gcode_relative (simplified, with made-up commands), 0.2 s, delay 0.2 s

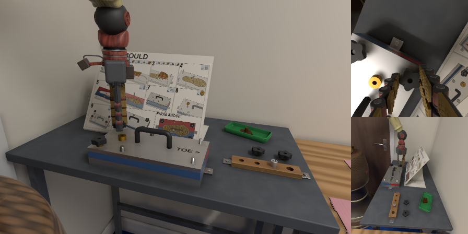R 557 27 81, 0 0 -100, 90 43 0, 33. Camera 17 -252 320, 92 19 -35, 21 -98 3

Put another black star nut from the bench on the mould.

G91 G1 X0.5 Y0.2 Z0.3 A0.1 B0.1 C-23.8 S23.8
